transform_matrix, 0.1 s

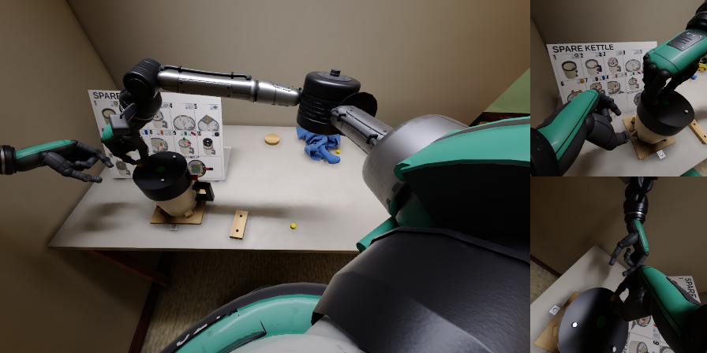R 537 49 213, -1 -1 -100, 50 87 -1, 4, tips 16 35 124, 15 63 125, 6 44 63, -10 43 57, -22 42 51. L 573 141 191, -36 -53 -77, -82 57 -1, 20, tips 15 -23 125, 15 -71 125, 6 -43 74, -10 -40 66, -21 -39 60. Base. Head -32 48. Camera 92 -41 565, 52 -35 -78, -53 -85 3
right matrix: -0.868 0.496 -0.005 0.537 0.496 0.868 -0.006 0.049 0.002 -0.008 -1.000 0.213; gripper: 0.004; thumb: 0.016 0.035 0.124; index: 0.015 0.063 0.125; middle: 0.006 0.044 0.063; ring: -0.010 0.043 0.057; little: -0.022 0.042 0.051
left matrix: -0.444 -0.818 -0.365 0.573 -0.624 0.575 -0.529 0.141 0.643 -0.007 -0.766 0.191; gripper: 0.020; thumb: 0.015 -0.023 0.125; index: 0.015 -0.071 0.125; middle: 0.006 -0.043 0.074; ring: -0.010 -0.040 0.066; little: -0.021 -0.039 0.060
base: 0.000 0.000 0.000
head: -0.558 0.838

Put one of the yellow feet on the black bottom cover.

right matrix: -0.867 0.498 0.002 0.542 0.498 0.867 -0.004 0.052 -0.004 -0.003 -1.000 0.211; gripper: 0.000; thumb: 0.016 0.043 0.121; index: 0.016 0.056 0.124; middle: 0.006 0.044 0.064
left matrix: -0.444 -0.818 -0.365 0.573 -0.624 0.575 -0.529 0.140 0.643 -0.007 -0.766 0.191; middle: 0.006 -0.044 0.074; ring: -0.010 -0.040 0.065; little: -0.022 -0.039 0.060
